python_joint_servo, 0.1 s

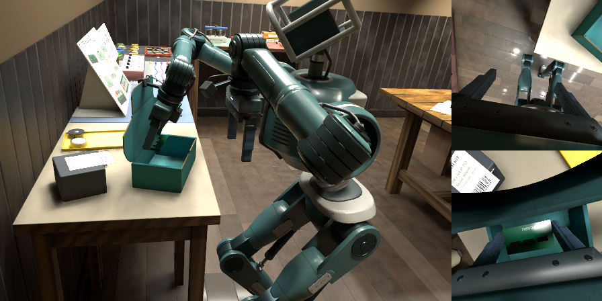R joints 114 25 -100 108 -89 88 -78, 456 -77 934, 33 -12 -93, -35 -94 0, 89. L joints 120 52 -78 127 -53 105 -98, 283 180 1024, 0 0 -100, 0 -100 0, 110. Torso joints 260. Base. Camera 516 901 1360, -25 -87 -42, -97 24 7
right.servo_j([1.998, 0.437, -1.746, 1.881, -1.558, 1.536, -1.369])
right.gripper.move(0.089)
left.servo_j([2.091, 0.906, -1.366, 2.212, -0.925, 1.839, -1.711])
left.gripper.move(0.110)
torso.move(0.260)
base.move(0.000, 0.000, 0.000)

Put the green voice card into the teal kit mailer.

right.servo_j([1.982, 0.420, -1.753, 1.863, -1.576, 1.523, -1.368])
right.gripper.move(0.079)
